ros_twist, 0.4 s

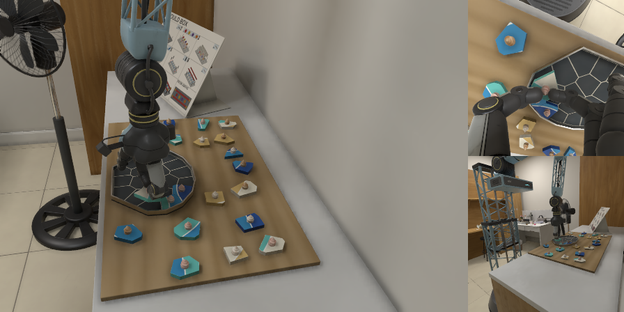R 512 62 67, 0 1 -100, -22 97 1, 8, tips 0 -17 158, 30 112 167, 0 13 161, -30 111 168. Base. Camera 441 -645 615, 30 78 -54, 94 -32 6

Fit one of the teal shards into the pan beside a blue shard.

twist: {linear: {x: -0.004, y: -0.004, z: -0.038}, angular: {x: 0.00, y: -0.01, z: 0.02}}
gripper: {position: 0.000}
thumb: {thumb_x: 0.000, thumb_y: 0.000, thumb_z: 0.000}
index: {index_x: 0.000, index_y: 0.000, index_z: 0.000}
middle: {middle_x: 0.000, middle_y: 0.000, middle_z: 0.000}
ring: {ring_x: 0.000, ring_y: 0.000, ring_z: 0.000}
cmd_vel: {linear: {x: 0.000, y: 0.000}, angular: {z: 0.000}}
